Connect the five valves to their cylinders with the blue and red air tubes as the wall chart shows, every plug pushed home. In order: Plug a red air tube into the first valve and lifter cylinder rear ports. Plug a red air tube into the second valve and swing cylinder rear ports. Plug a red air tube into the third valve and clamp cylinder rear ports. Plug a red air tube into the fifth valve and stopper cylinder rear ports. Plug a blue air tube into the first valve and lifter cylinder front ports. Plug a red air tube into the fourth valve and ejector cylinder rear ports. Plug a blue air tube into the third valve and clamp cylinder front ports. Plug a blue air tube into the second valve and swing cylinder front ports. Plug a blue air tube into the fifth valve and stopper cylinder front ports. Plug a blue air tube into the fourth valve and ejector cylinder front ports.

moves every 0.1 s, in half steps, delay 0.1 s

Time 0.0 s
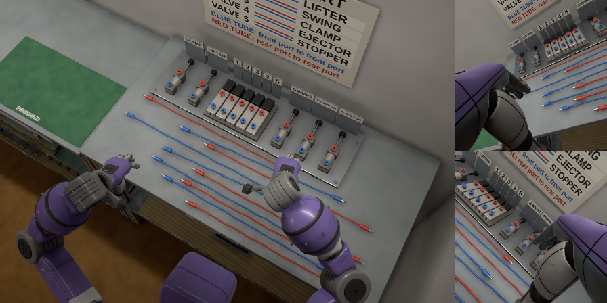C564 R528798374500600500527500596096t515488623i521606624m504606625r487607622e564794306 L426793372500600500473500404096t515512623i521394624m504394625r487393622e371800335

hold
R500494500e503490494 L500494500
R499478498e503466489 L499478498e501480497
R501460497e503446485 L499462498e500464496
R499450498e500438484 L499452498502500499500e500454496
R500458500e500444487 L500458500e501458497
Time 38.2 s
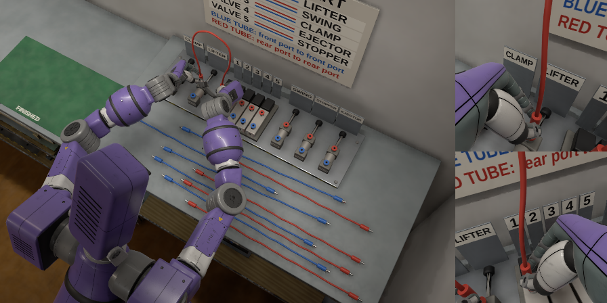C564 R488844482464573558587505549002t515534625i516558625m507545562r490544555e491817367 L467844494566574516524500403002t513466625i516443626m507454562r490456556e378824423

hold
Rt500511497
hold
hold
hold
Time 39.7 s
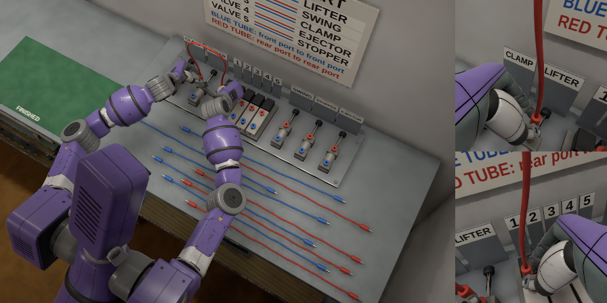C564 R488844482464573558587505549002t512534624i516558625m507545562r490544555e492817367 L467844494566574516524500403003t512467624i516444626m507454562r490456556e378824423

hold
hold
hold
hold
hold
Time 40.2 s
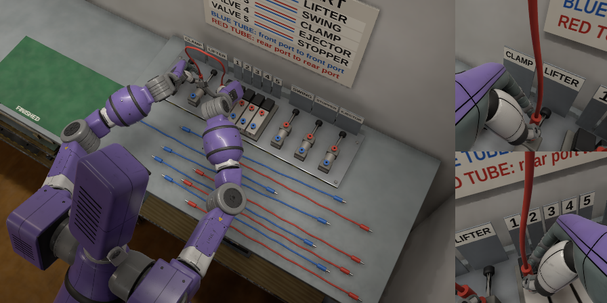C564 R488844482464573558587505549002t511534624i516558625m507545562r490544555e492817367 L467844494566574516524500403003t512467624i516444626m507454562r490456556e378824423

hold
Lt503487496i502511496
hold
R500502500497500500500 L500500500497500500500
R500506503493500501500 L501504501489500503500
R500508503489500503500 L503506503486500503500
R501508501t503511497 L501506504490500501500
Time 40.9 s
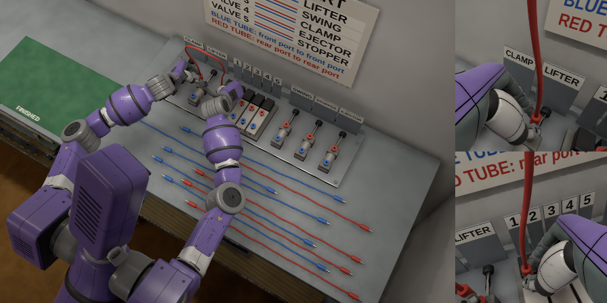C564 R488845482464574556587506548002t511534624i516558625m507545562r490544555e490816368 L467845494565575514524497403002t512466624i516443626m507454562r490456556e379824423

R500506500 L500506503
R500508500 L500508500
R500508500 L500510500
R500506500 L500506500
hold
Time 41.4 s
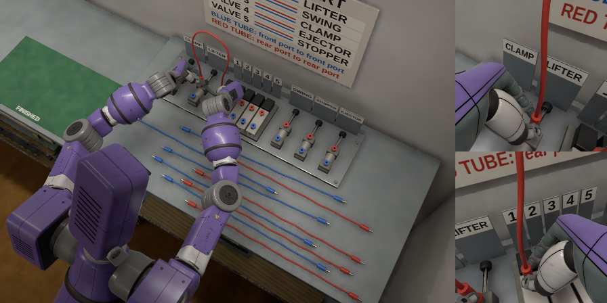C564 R488847482463576554587509548002t512534624i516558625m507545562r490544555e488816369 L468847494565575511524493403002t512466624i516443626m507454562r490456556e380824423

hold
L500502500
hold
hold
L500502500
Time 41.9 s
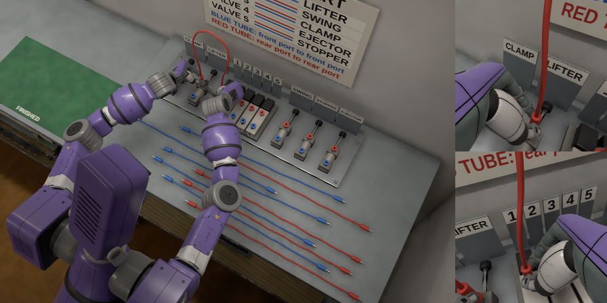C564 R488847482463576554587508548002t512534624i516558625m507545562r490544555e488816369 L467847494565575511524493403002t512466624i516443626m507454562r490456556e380824423

hold
Rt503512497 Li502513495
Rt503515495i502487495 Lt503485495i502515494m500501501
Rt503516495i503486495 Lt503484495i502516494
Rt502512497i502490497 Lt503487496i502512496
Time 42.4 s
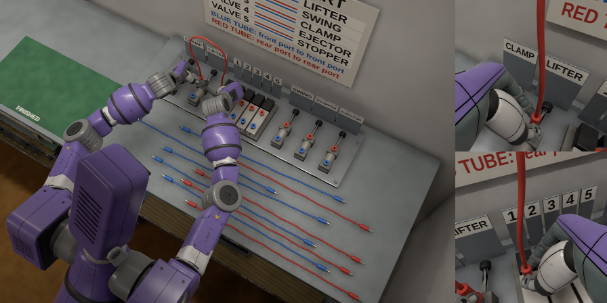C564 R488847482463576554587509548002t512534624i516558625m507545562r490544555e488816369 L467847494565575511524493403002t512466624i516443625m507455562r490456556e380824423

Rt502511497 Lt504484496i503515495
Lt504482494i503517493
Ri501489496 Lt503486496i502514495
Lt502488496i501512495
Lt503487496
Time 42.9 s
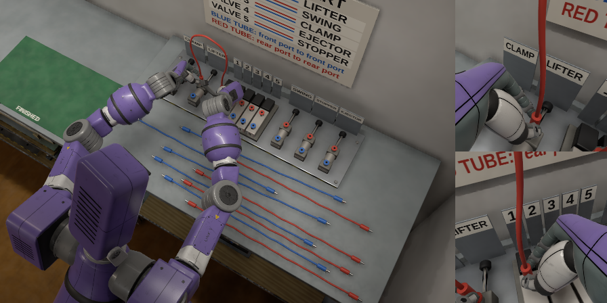C564 R488847482463576554587509548002t512535624i517558625m507545562r490544555e488816369 L467847494565575511524493403002t513466624i516443626m507455563r490456556e380824423

Lt503485495i502515494
Lt503488496i502512496
R500504500t503513496i502487495r500499501 L500502500t503485496i503514495
R500508500t503515495i502485494 L500508500t503484495i503516494
R501514501t503517494i502484493 L501514501
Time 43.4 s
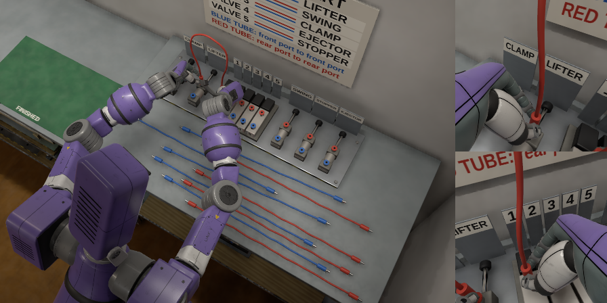C564 R488847482463576554587508548001t512535624i516558625m507545562r490544555e488816369 L467847494565575511524493403002t513466624i516443626m507455563r490456556e380824423

R501522501t503521492i503481492 L501520501t503482494i502519493
R499526501t504524490i504478490 L501526501t503479492i503522491
R500526500t504528489i505476489 L500526500t504475490i504524489
R501528501t504530487i505473486 L500528500t504472488i505527486
Rt505533485i505470484 L501528501t504469486i506530484
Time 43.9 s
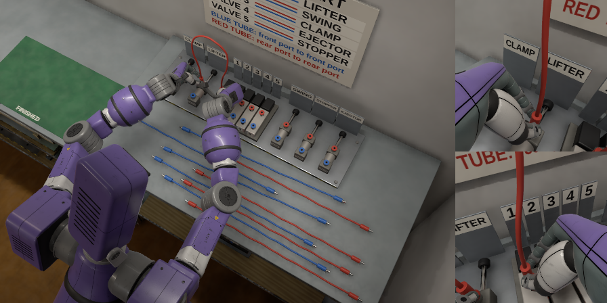C564 R488850482463575554587508548001t513535624i517557625m507545562r490543556e488817368 L467849494565575511524494403001t513465624i516443626m507455563r490456556e380825423

R500516503e500498500 L501518501t505466484i506533482
R501506501 L501504501i506532482
R501496501 L501496501497500503500
R500494503 L501494501
R500496500
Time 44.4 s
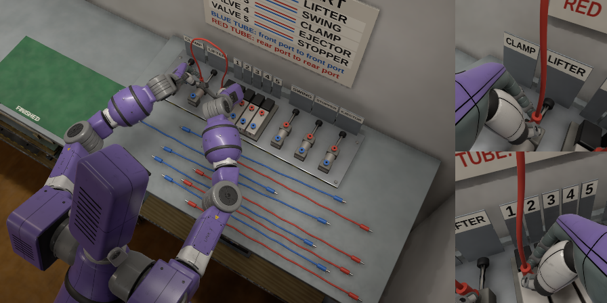C564 R488850482463576554587508548001t512535624i516557624m507545562r490543556e489817368 L467850494565575511524493403001t512465624i516444625m507455563r490456556e380826423

Lt505474489i505525488m500499499
Lt505479492i504520491
Rt506530487i505473486 Lt504481494i503518493
Rt507532485i506471484 Lt505477492i504521491
Rt503519493i503483492 Lt502487496i502513495
Rt500502500i500498500 Lt500499500i500501500
Rt500499500i500501500 Lt500501500i500499500
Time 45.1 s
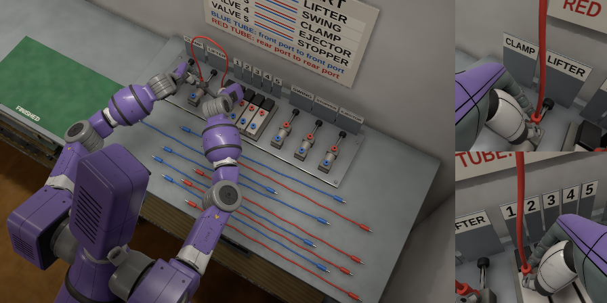C564 R488850482463576553587509548001t511535624i516557625m507545562r490543556e489817368 L468850494565576510524493403002t512466624i516443626m507454562r490456556e380825423

R500498500t500499500i500501500 Lt500501500i500499500
Rt501499499i500501499 Lt501501499i500498499
Rt501498500i500502500 Lt501502499i500498499
Rt502494500i499506500m500500502r500499503 Lt502505499i499493499m500502503r500502503
Rt503495500i499506501m500499507r500498506 Lt502504500i499494500m500503505r500501505
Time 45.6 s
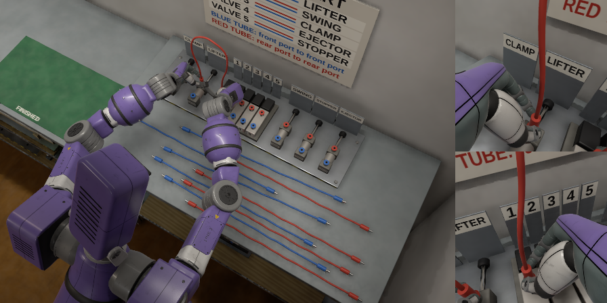C564 R488850482463576554587508548006t511531624i516560625m507545563r490543556e489816369 L468849494565576511524493403007t512469624i516440625m507454562r490456556e380825423

Rt503498500i499504501m500500506r500497507 Lt502502500m500501505r500501505
Ri500501500m500497506r500499506 Lt502500501m500500507r500501506
R504498493i500499500m499498504r500500504 L499500499r500501505
R512490480m499499504 L492496497t501499500m499500505r500502504
R515480461 L482492495i500501500m499501503
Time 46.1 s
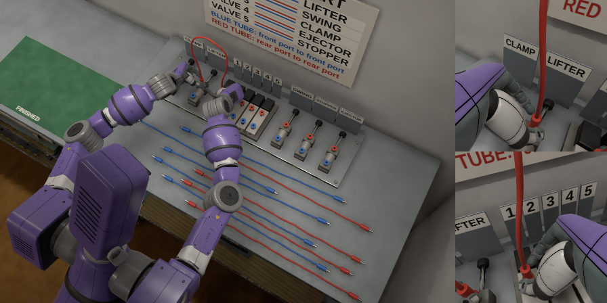C564 R488849481463576554587508548010t515528624i515565625m506542571r490540565e489817368 L467849494565576511524493403011t514472625i515435625m507456571r490459564e380825423

R511470437r500500501 L473486492m500500502r500501501
R502466415497498497500m500501502e582508441 L466482488500502503500m500500502r500500501e462490503
R495464394492496491500e582498435 L459478481501504510500e457484505
R501468385483492486500e572490436 L460476475504510521500
R526478386475488477500e563476442 L462478472506518535500
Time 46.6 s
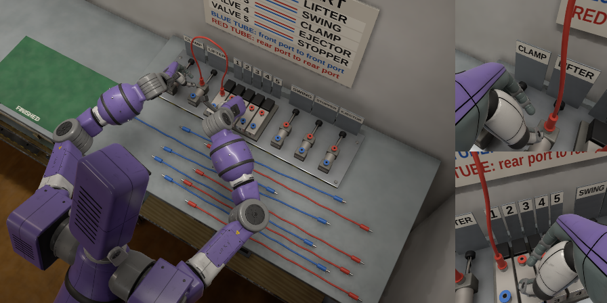C564 R490841457467580549587505549010t515529624i515565626m506543574r490541566e511818352 L458844490559580510522496402010t515471624i515435625m506457574r490460566e370823424

R556488397468484470500e558466442 L465478470508522545500
R578498408464482465500e548464449 L468480467507522548500
R592502414464482462500e544466447 L473482460507522548500
R595504420465482464500e538470447 L477488456507522548500
R596506421467484465500e534472448 L484492449507524548500
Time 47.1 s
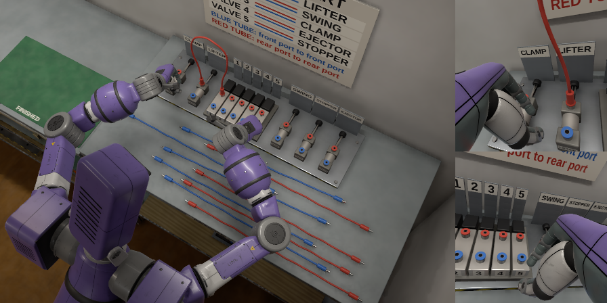C564 R508840434487596523580496560010t515529624i515565626m506543574r490541566e521812341 L449841481528596509503508400010t515471624i515435625m506457574r490460566e368816425

R594508421465484467500 L494498448507522548500
R595508420467484465500 L503504445507522548500
R594508421467484465500 L510508444507522548500
R596510421467484465500e521482447 L515512444507524548500
R595510423467484465500e518486447 L518514447507522548500
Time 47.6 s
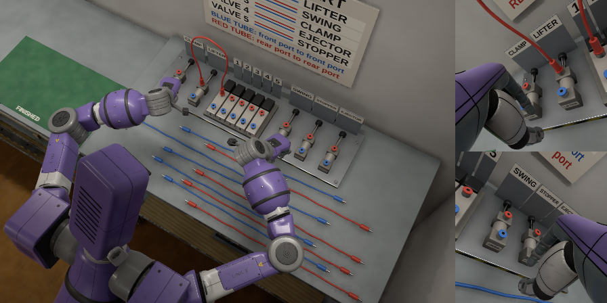C564 R533842413516599494569493572010t515529624i515565626m506543574r490541566e529807326 L447841467487598515478512403010t515471624i515435625m506457574r490460566e372811426

R594510421467484465500e517488442 L518522447507522548500
R591512421467484465500e514492445 L519526448509522547500
R595514420467484465500e513496438 L518534452507522548500
R594520421467484465500e510502438 L516542459507522548500
R584530428474488470500e507508441 L512544472506518538500
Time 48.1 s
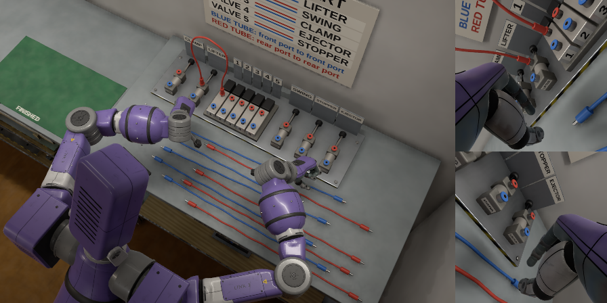C564 R559845391547583471555497583010t515529624i515565626m506543574r490541566e533804311 L450848455452583528456505411010t515471624i515435625m506457574r490460566e386809425

R563544445485492481500e504510452 L506542483504510521500
R540552464e501516469 L502536493500504508500
R519548485 L501526499
R506536494 L500518500500500500500
R500518500500500500500
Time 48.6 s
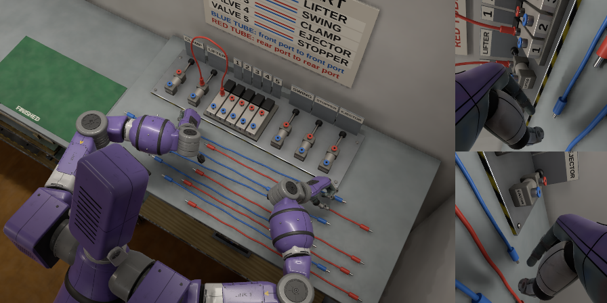C564 R572856380558574466551500586010t515529624i515565626m506543574r490541566e534807301 L451856452442574534449500414010t515471624i515435625m506457574r490460566e392812424

hold
hold
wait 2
B500497500
B500490500
B500483500
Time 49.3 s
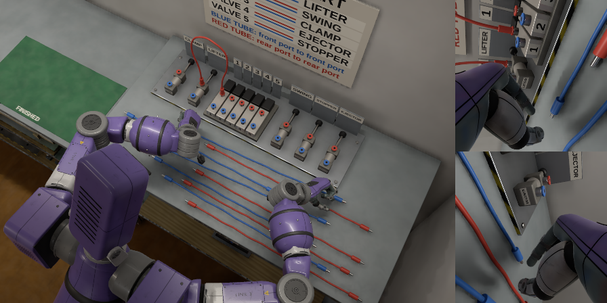C564 R572857380558574466551500586010t515529624i515565626m506543574r490541566e535808300 L451857452442574534449500414010t515471624i515435625m506457574r490460566e393813423

B500476499
B499470499
B499467499
B500466500
B500465500
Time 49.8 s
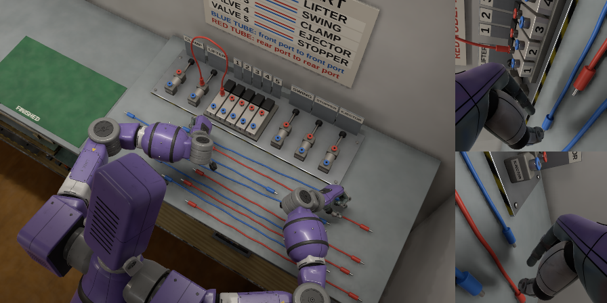C564 R584857372558574466551500586010t515529624i515565626m506543574r490541566e548808292 L464857444443574534449500414010t515471624i515435625m506457574r490460566e406813415

B500468500
B499472499
B500477499
B500484499
B500491500
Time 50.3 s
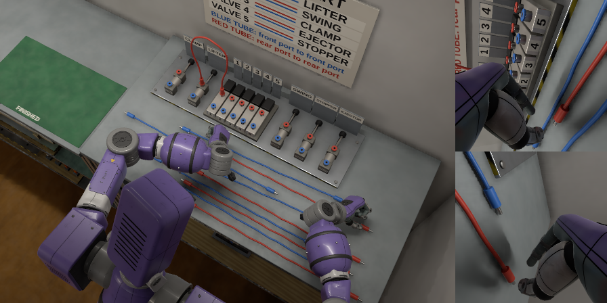C564 R596857364557574466551500586010t515529624i515565626m506543574r490541566e558808285 L476857436442574534449500414010t515471624i515435625m506457574r490460566e417813409

hold
hold
hold
hold
hold
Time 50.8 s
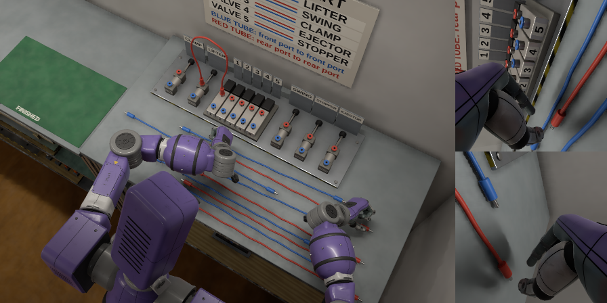C564 R598857363558574466551500586010t515529624i515565626m506543574r490541566e560808284 L478857436443574534449500414010t515471624i515435625m506457574r490460566e418813408

hold
hold
R503528500503500494500 L497522497507500502500
R504556501506500489500 L497544494513502502500
R504560501504500487500 L497546494513502502500
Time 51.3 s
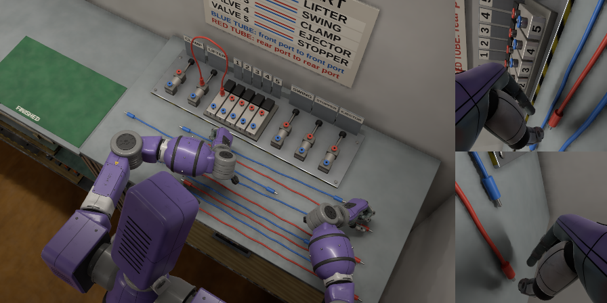C564 R598860363559573467552497586010t515529624i515565626m506543574r490541566e560809284 L477860435442573537449502414010t515471624i515435625m506457574r490460566e419814407

R501544501503500492500 L499530499508500500500
R499524499 L497516497
L497510494
Rt505499501 L499514496
R501508499 L500520497
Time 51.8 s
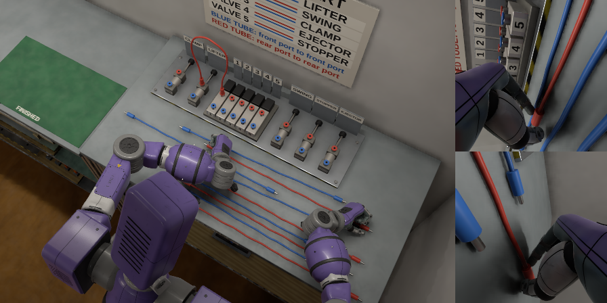C564 R599867363563571468551493586010t511529624i515565626m506543574r490541566e560813285 L477866434442571541448507415010t515471624i515435625m506457574r490460566e419818406

Rt506499501 L500514500
Rt507499500
Lt504501501
Rt508498500 L499508501t505501501
Rt506502501i500496500 Lt504499501i500502500
Rt504503501i501494500 Lt504496500i501504500
Li501505500
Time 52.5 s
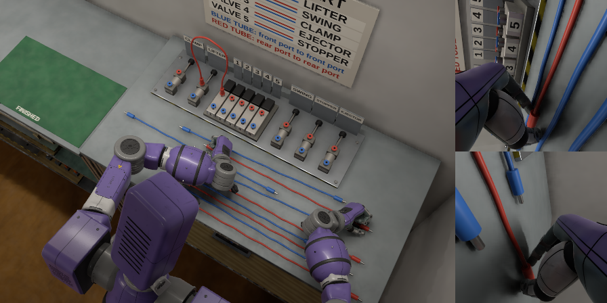C564 R599867363563570468551493586009t512530624i515565626m506543574r490541566e560813285 L477867434442571541448507415009t511470624i515435625m506457574r490460566e419819406

Rt503505500i501493499 Lt504495500i501505500
Rt503506500i501492499 Li501506500
Rt503506500 Lt503496501i501507500
Rt503506500i501493500 Lt503496500i501508499
Rt503506499i501492498 Lt503495500i501509499
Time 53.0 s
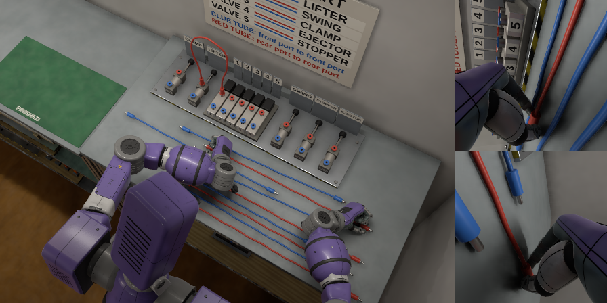C564 R599867363563570468551492586003t512533625i515560626m506543574r490541566e560813285 L477867434442571541448507415004t512466624i515438627m506457574r490460566e419819406

Rt504514495i503484494m500500498r500500498 L499510501499500501500t503498499i501506498
Rt505523491i505476489m500500497r500500497 Lt503489497i502514496m500500499r500500499
Rt505524490i505473488 Lt504480493i504522491m500500497r500500497
R500510497499500501500t505524491m500500497r500500497 L497510500t505475490i505528488
R500508497i505473488m500500497r500500497 L497508500m500500497r500500497
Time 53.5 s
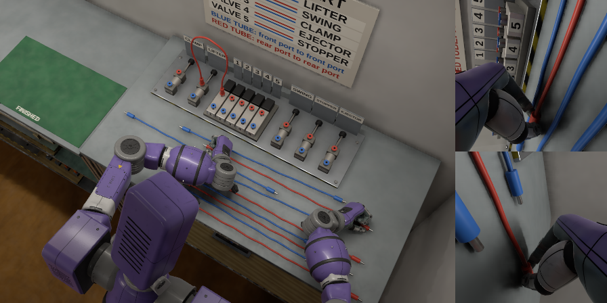C564 R599867364564570469551492586000t513536624i515559626m506543572r490541563e560813285 L477867434442570541448508415000t513464624i515440627m506457573r490460565e419819406

R499498499500500506500m500500497 L499498499496500499500m500500497r500500497
R497486500503502509500m500500497r500500497 L500488497494498494500i505528488m500500497
R497476500507506513500 L501476499492492489500m500500497r500500497
R499466501510512516500t504517494i503479492m500500497r500501497 L503466500489486483500t504483494i503521492m500500497r500500497e494482506
R500462503511518520500t503511497i501486495m500500497r500501497 L501464501488480479500t504489497i502514495m500500497
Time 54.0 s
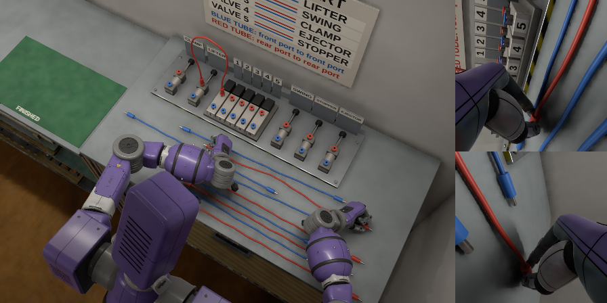C564 R599865364559574469553492584000t512536624i517558626m506544568r490541559e560812284 L477864434445574538451507413000t512463624i516442626m506457569r490460561e418819407

R500462503514520523500m500500497e501480504 L500462503489476477500m500500497r500499497
R501458501518520524500m500501497r500501498e501478496 L500460503489476474500m500500497
R503458497521518524500t504513496e502480484 L500458503488480470500t504487496
R501458499522510526500 L500458500488490467500m500499498r500499499
R500456500525504529500 L500456500488496464500
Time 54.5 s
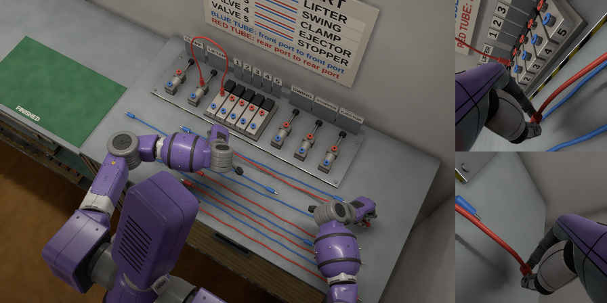C564 R598855364539588473567493574001t512535625i516558626m506545563r490542556e560808283 L478855434457588520469506405001t513465625i516442626m506456564r490459557e416815408

R496458501525500529500 L497460500489498463500
R493460501526500530500 L496462501489500463500
R489462505528500529500 L496464504489500463500
R483468508526500527500 L494468506488500464500
R477470514525500529500 L493470507486500463500
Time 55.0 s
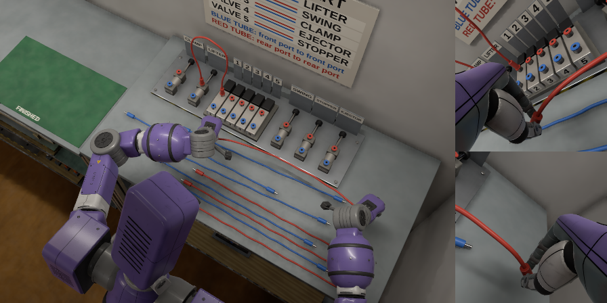C564 R596845365514599494570494571002t513534625i516558626m506545563r490542556e560805276 L479845433488599510473506404001t514465625i516442626m506455563r490458556e404815409

R470472518526500530500 L491472508486500463500
R460476525526500530500 L491476508488500462500e442508495
R449480530525500529500 L491480508489500463500
R434484538524500527500e500500500 L490484510489500466500
R423486547522500526500e500500503 L490486510489502469500
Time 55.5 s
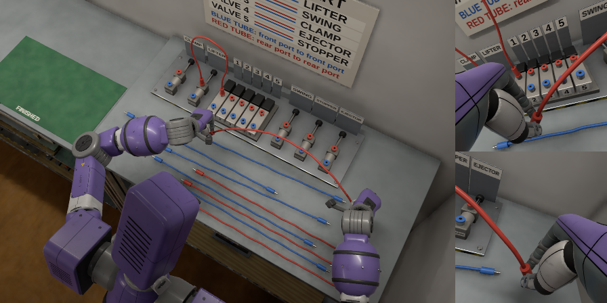C564 R586838372488598517571496570002t513534625i516558626m506545563r490542556e560804273 L478838435521598499474504403001t514465625i516442626m506455563r490458556e390817408

R419490551521500522500e501502513 L491490508491502473500
R417492550518500519500 L491492508492500474500
R413494551515498519500 L491494508492500477500
R416494551514498517500 L491496508493502479500
R416498551514500514500 L491498506493502481500
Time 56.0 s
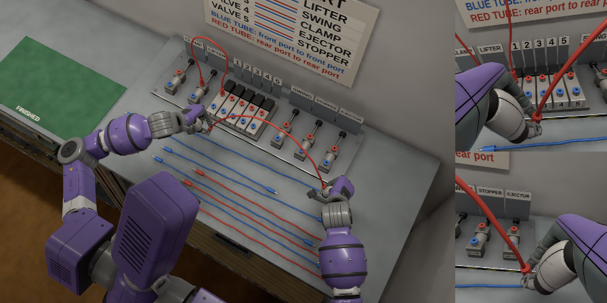C564 R564835385470589534572498569002t513534625i516558626m506545563r490542556e560805277 L476835437544589490475502403001t514465625i516442626m506455563r490458556e379820405

R417498550514500514500 L491498506495500483500
R413498551514500514500t501513496r500501500e499506542 L491498506493500481500
R413498551511500514500e498508547 L493500507493502481500
R416498551513500513500e495512552 L493500507495502483500
R416500551513500513500e492518555 L493498507495500483500t502486495i502512496r500499500
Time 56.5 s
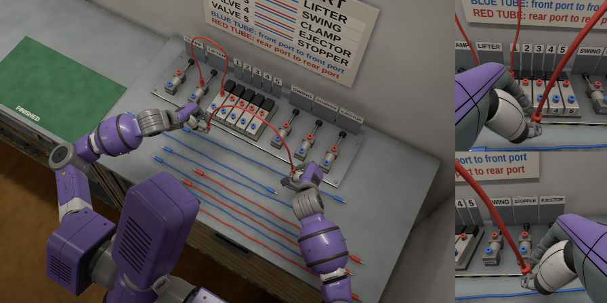C564 R541834399459580544572499569002t512534625i516558626m506545563r490543555e560808288 L475834438558580485473501404001t514465625i516442626m506455563r490458556e372823402

R419502548513500513500e489522555 L491500506495500483500
R424498545511500512500 L491498506496500484500
R440498536508500509500 L494500503496502490500
R460500525 L497500503
R481500512
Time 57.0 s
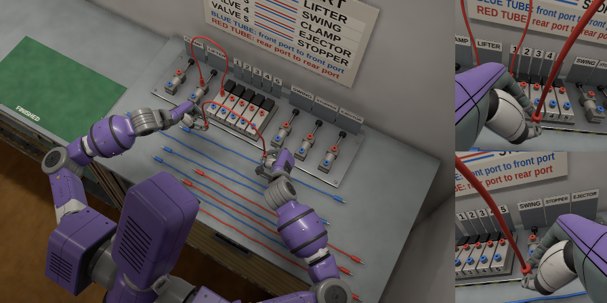C564 R521833411452571551572500569002t512535625i516558626m506545563r490543555e557813301 L474833440568571481473500404001t513465624i517442626m506455563r490457556e367825400

R493498504
hold
R500500500
hold
hold
